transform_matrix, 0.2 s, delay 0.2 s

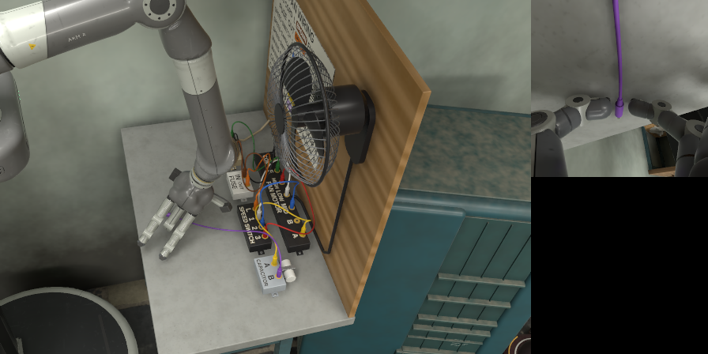R 449 1 5, -34 21 -92, -67 -73 8, 18, tips 0 -21 156, 30 123 159, 0 21 160, -30 125 157. Base. Camera 222 -960 1211, 30 61 -73, 92 -37 7
matrix: 0.657 -0.674 -0.339 0.449 -0.644 -0.735 0.212 0.001 -0.392 0.080 -0.917 0.005; gripper: 0.018; thumb: 0.000 -0.021 0.156; index: 0.030 0.123 0.159; middle: 0.000 0.021 0.160; ring: -0.030 0.125 0.157
base: 0.000 0.000 0.000

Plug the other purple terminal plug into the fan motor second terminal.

matrix: 0.656 -0.673 -0.341 0.448 -0.648 -0.734 0.204 -0.001 -0.388 0.088 -0.918 0.001; gripper: 0.010; thumb: 0.000 -0.019 0.158; index: 0.030 0.125 0.156; middle: 0.000 0.016 0.160
base: 0.000 0.000 -0.001
